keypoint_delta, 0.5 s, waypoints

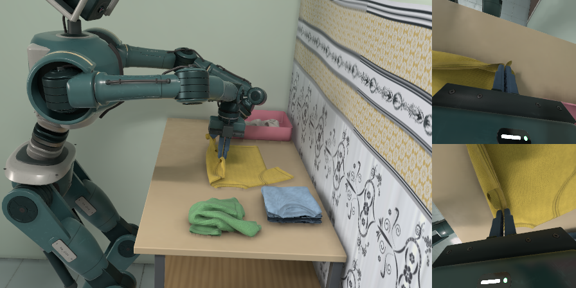R 55 575 1372, -8 100 0, 99 8 7, 5. L 28 582 1576, -69 72 -1, -4 -3 100, 3. Base. Camera 646, 2 37 93, 100 -6 0

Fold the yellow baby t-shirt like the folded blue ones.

R530532501495500499504500500 L523516501501501496501501505 B500500500
